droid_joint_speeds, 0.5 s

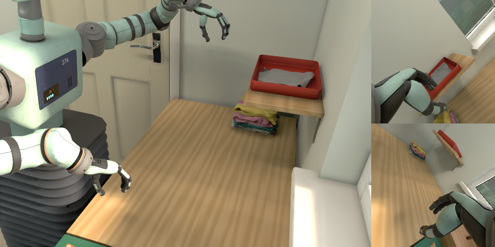R joints 52 92 -60 144 57 -49 64, 382 -206 161, 8 6 -100, 81 57 10, 40, tips 12 13 105, 18 66 106, 3 66 105. L joints 75 78 -25 115 102 -108 84, 521 275 441, 26 0 -97, -97 0 -26, 40, tips 12 -13 104, 18 -65 105, 3 -65 105. Torso joints 230. Base. Camera 727 -720 723, -25 82 -52, 95 30 2

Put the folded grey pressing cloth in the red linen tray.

[0.00, 0.00, 0.00, 0.00, 0.00, 0.00, 0.00, 0.51, 0.000, 0.000, 0.000, 0.000, 0.000, 0.000, 0.000, 0.000, 0.000, 0.01, 0.00, 0.00, 0.00, 0.01, 0.00, 0.00, 0.50, 0.000, 0.000, 0.000, 0.000, 0.000, 0.000, 0.000, 0.000, 0.000, 0.000, 0.000, 0.000, 0.000]
